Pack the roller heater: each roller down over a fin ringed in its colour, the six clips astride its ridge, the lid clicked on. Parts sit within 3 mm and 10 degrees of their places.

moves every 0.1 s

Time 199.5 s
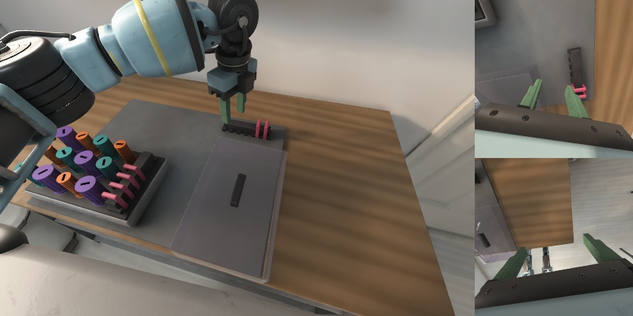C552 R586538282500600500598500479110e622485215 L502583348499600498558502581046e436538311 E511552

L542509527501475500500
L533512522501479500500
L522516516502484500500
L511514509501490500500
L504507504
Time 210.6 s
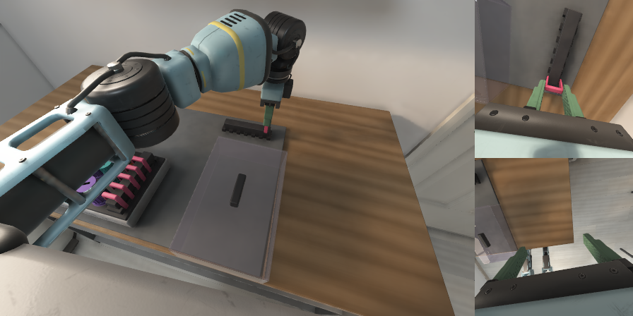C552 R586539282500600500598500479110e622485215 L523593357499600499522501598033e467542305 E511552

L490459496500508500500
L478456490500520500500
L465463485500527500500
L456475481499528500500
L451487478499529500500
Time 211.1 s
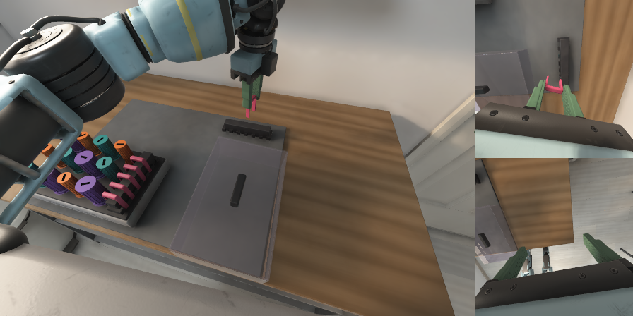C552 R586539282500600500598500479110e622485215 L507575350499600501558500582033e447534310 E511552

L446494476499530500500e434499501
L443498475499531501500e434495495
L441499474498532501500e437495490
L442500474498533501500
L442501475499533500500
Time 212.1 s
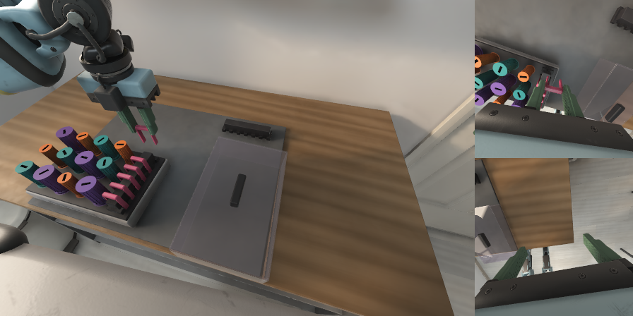C552 R586539282500600500598500479110e622485215 L449576324499600500598501480033e385538292 E511552

L479523491499513501500
L494521497499504501500
L500511500
hold
L500500500
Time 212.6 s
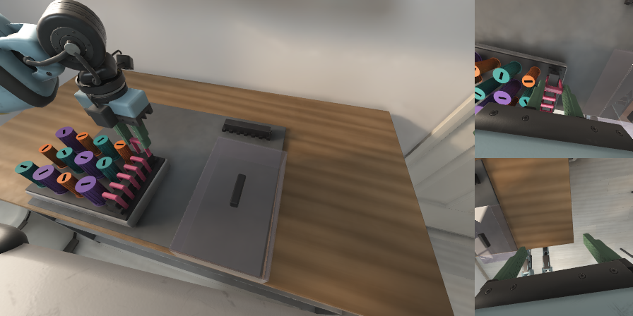C552 R586539282500600500598500479110e622485215 L445582323499600499596501473033e380541287 E511552

hold
L500501500
L500502500500499500500
L500503499
L500504499
L500505500
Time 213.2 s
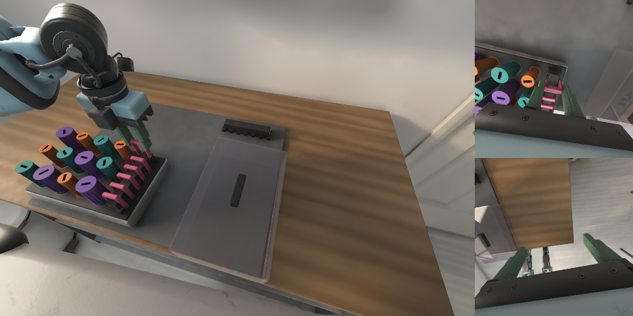C552 R586539282500600500598500479110e622485215 L446584322499600499597501474033e379541287 E511552

L500506501
L500506501
L500505500
L500505499
L500505500
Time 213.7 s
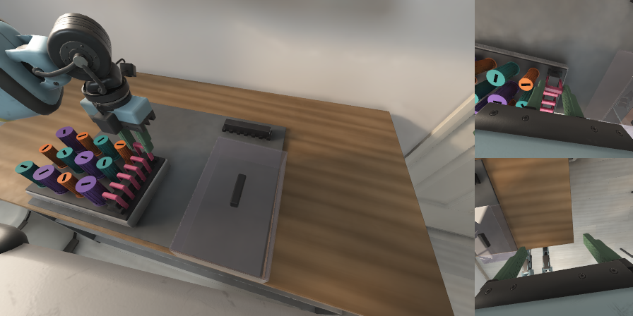C552 R586539282500600500598500479110e622485215 L446586323499600500597501474033e379542287 E511552

L500505500
L500505500e500498500
L500505500
L500505500
L500505500
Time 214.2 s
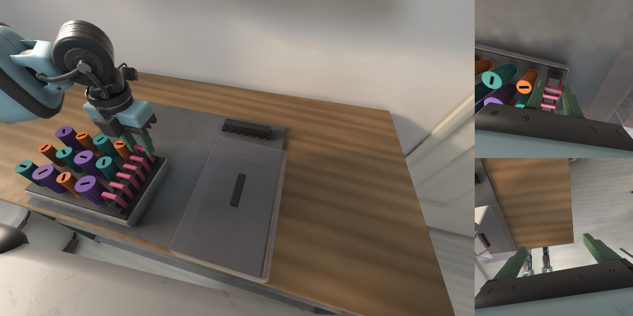C552 R586538282500600500598500479110e622485215 L445588323498600500597501474033e379542287 E511552

L500500500
hold
hold
hold
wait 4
L500499500
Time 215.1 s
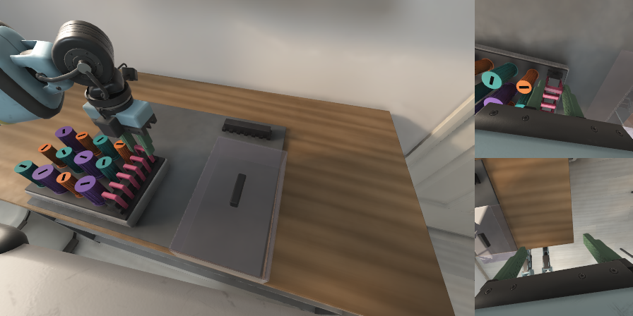C552 R586538282500600500598500479110e622485215 L445588323499600499597501474033e379542287 E511552

L500498500
L500499499
hold
hold
L500502500
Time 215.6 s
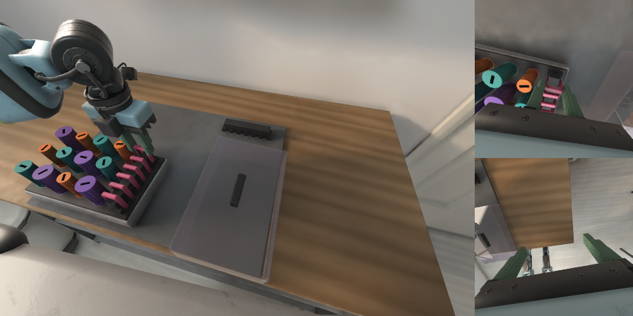C552 R586538282500600500598500479110e622485215 L445588322499600500597501474033e379542287 E511552

L500504500
L500506500
L500508500
L500500500
hold
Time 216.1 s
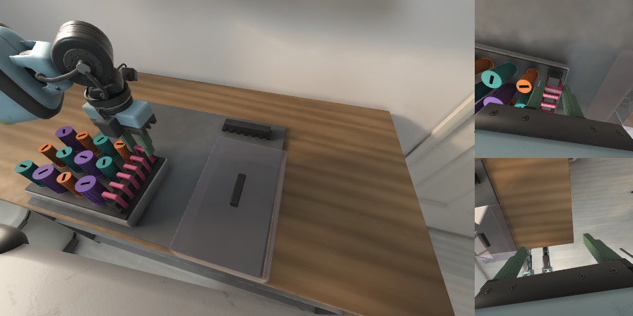C552 R586538282500600500598500479110e622485215 L445588322499600499597501474033e379542287 E511552

hold
hold
hold
hold
L500500500499500500500
L500499500
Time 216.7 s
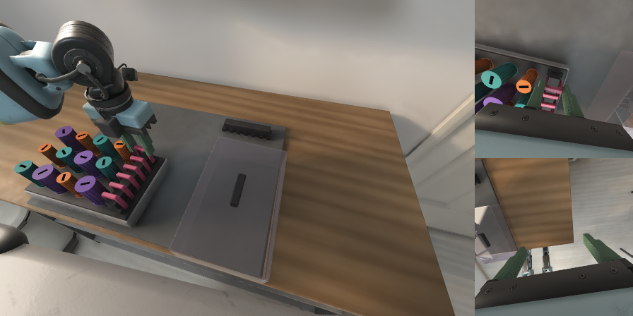C552 R586538282500600500598500479110e622485215 L445588322499600499597501474033e379542287 E511552

L500498499
hold
hold
hold
L500502500
L500504500
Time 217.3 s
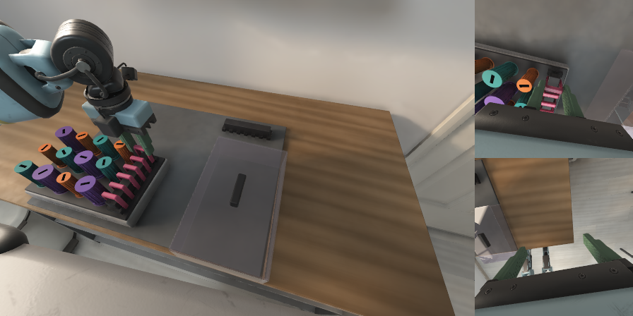C552 R586538282500600500598500479110e622485215 L445588322499600499597501474033e379542287 E511552

L500505500
L500506500
L500500500
hold
hold
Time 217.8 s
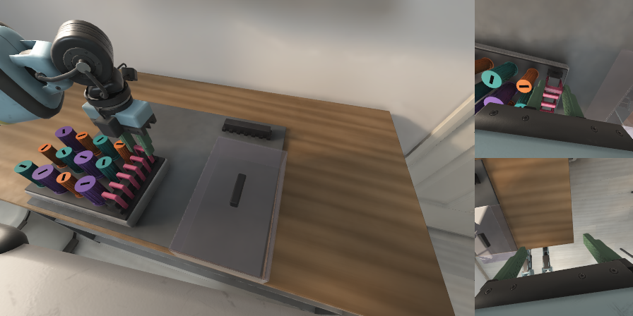C552 R586538282500600500598500479110e622485215 L445588322499600499597501474033e379542287 E511552

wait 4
L500499500
hold
L500499500
hold
hold
L500501500
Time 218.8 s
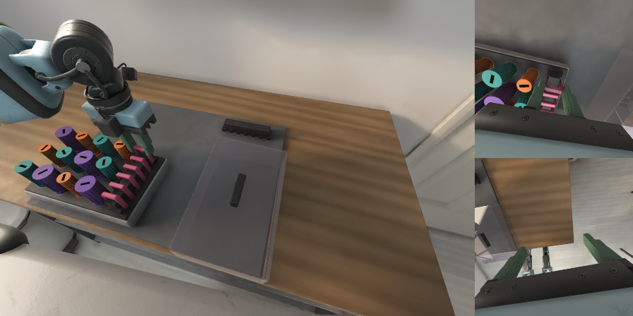C552 R586538282500600500598500479110e622485215 L445588322499600499597501474033e379542287 E511552

L500503500
L499505500
L499506500
L500500500
hold
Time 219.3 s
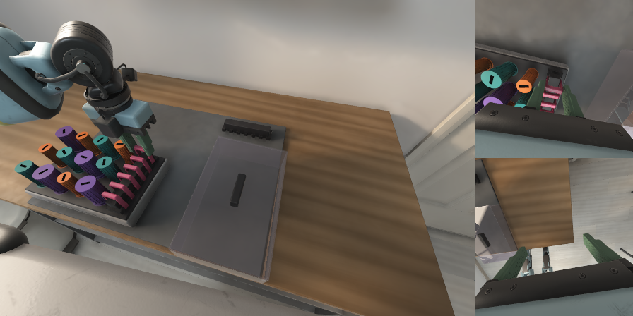C552 R586538282500600500598500479110e622485215 L445588322499600499597501474033e379543287 E511552

hold
hold
hold
hold
Re499506500 L500499500e500505501
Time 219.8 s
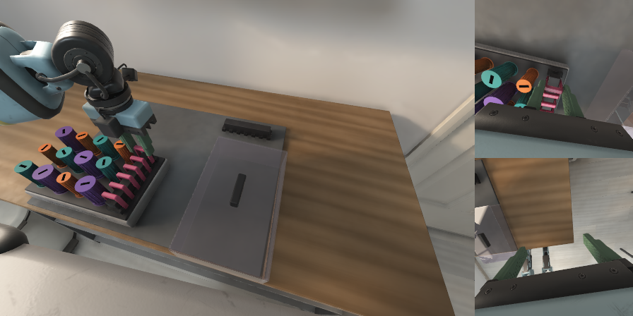C552 R586538282500600500598500479110e622485215 L445588322499600499597501474033e379542287 E511552

L500494500
L499489500
L500485501
L500487500
L500491500
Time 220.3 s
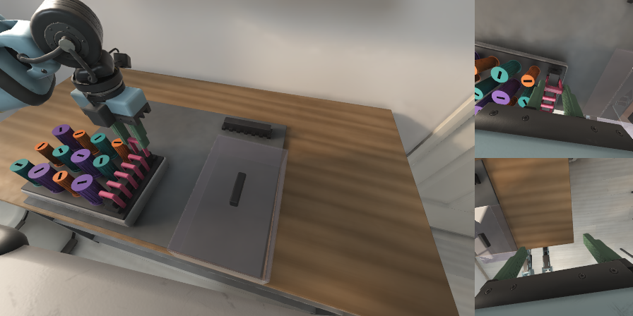C552 R586536282500600500598500479110e622484214 L445580322499600499597501474033e379540287 E511552

hold
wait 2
L500501500
L501502501
L501503501
L500504501
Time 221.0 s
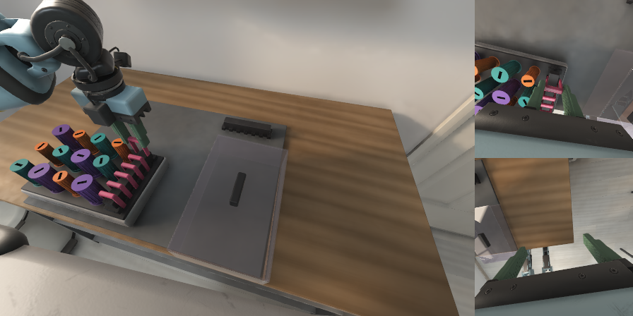C552 R586536282500600500598500479110e622484214 L445581322499600499597501474033e380540287 E511552

L500505500
L500505500
L500508500
L500500500
hold
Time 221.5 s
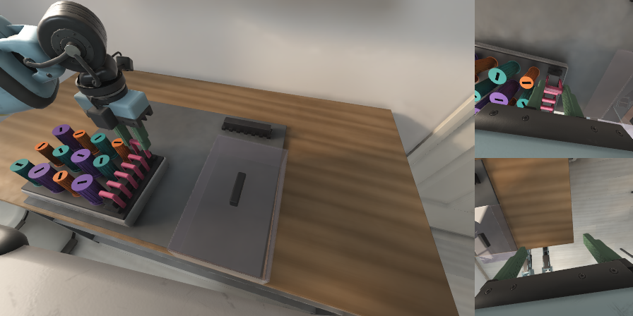C552 R586536282500600500598500479110e622484214 L445582322498600499597501474033e380541287 E511552

hold
hold
L500500500
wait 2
L500499500
L500498500
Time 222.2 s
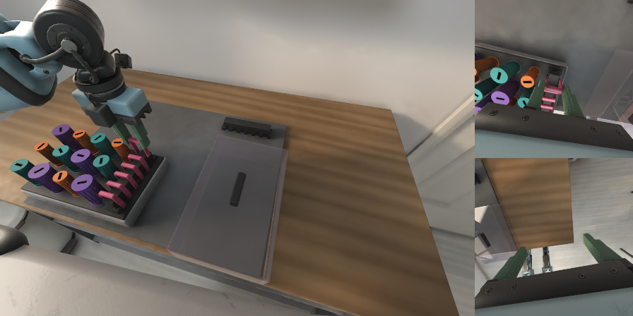C552 R586536282500600500598500479110e622484214 L445581322499600499597501474033e380540287 E511552

hold
hold
hold
L500502500
L500504500
L500506500
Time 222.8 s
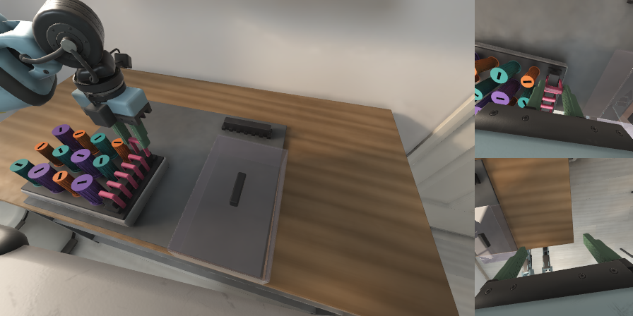C552 R586536282500600500598500479110e622484214 L445581322499600499597501474033e380541287 E511552

L500507500
L500500500
hold
hold
hold
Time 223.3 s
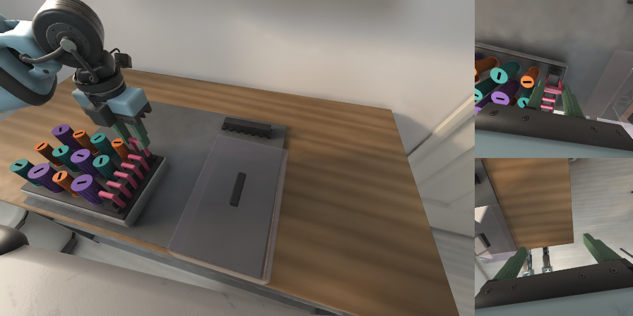C552 R586536282500600500598500479110e622484214 L446581322499600499597501474033e380541287 E511552

hold
hold
hold
L499499500
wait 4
L500501500
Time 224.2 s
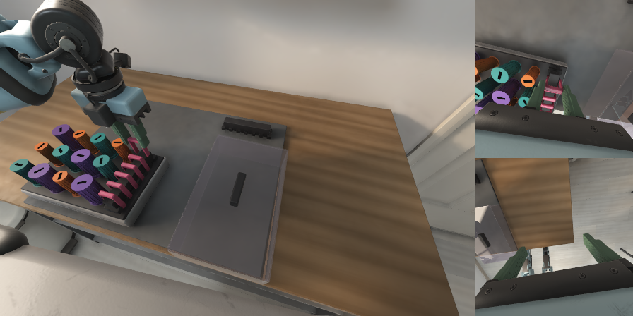C552 R586536282500600500598500479110e622484214 L445581322499600499597501474033e379540287 E511552

L500503500
L500505500
L500506500
L500506500
L500506500
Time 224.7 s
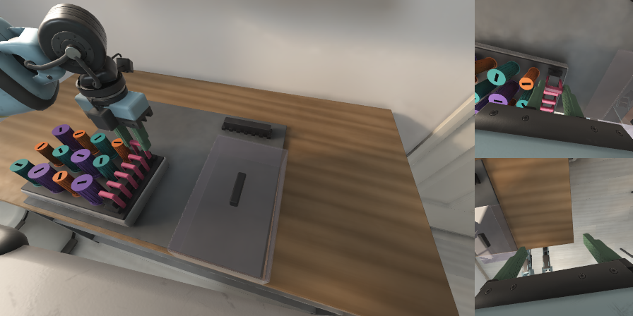C552 R586536282500600500598500479110e622484214 L445583322499600499597501474033e379541287 E511552

L500506500
L500505500
L500505500
L500506500
L500506500
